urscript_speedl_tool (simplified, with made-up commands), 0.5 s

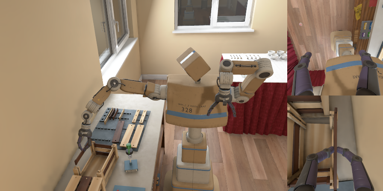R -468 1096 1206, -19 90 -38, -96 -8 28, 0, tips 0 -8 145, 0 9 145. L 406 832 1160, 0 100 0, -99 0 16, 126, tips 0 75 146, 0 -74 147. Base. Camera 1271, -3 50 86, 100 6 0

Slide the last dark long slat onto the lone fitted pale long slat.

right: speedl(in_tool([-0.003, -0.005, 0.017, 0.02, 0.02, -0.03]), a=5)
right: rq_move(255)
right: set_thumb([0.000, -0.002, 0.004])
right: set_index([0.000, 0.000, 0.000])
left: speedl(in_tool([0.000, 0.000, 0.000, 0.00, 0.00, 0.00]), a=5)
left: rq_move(0)
left: set_thumb([0.000, 0.000, 0.000])
left: set_index([0.000, 0.000, 0.000])
set_base([0.000, 0.000, 0.000])
